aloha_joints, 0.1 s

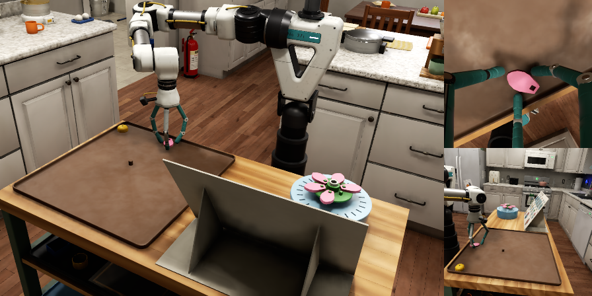R joints 75 85 -82 122 -96 83 12, 359 -350 15, 0 0 -100, -91 -42 0, 47, tips 0 -30 199, 26 15 199, -27 15 199. Torso joints 344. Base. Camera 1444 299 728, -80 -33 -50, -41 91 5
[1.310, 1.487, -1.433, 2.121, -1.683, 1.445, 0.205, 0.27, 0.000, -0.030, 0.199, 0.026, 0.015, 0.199, -0.027, 0.015, 0.199, 0.344, 0.000, 0.000, 0.000]

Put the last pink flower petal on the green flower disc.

[1.310, 1.487, -1.434, 2.122, -1.687, 1.445, 0.208, 0.26, 0.000, -0.028, 0.200, 0.025, 0.014, 0.200, -0.025, 0.015, 0.200, 0.344, 0.000, 0.000, 0.000]
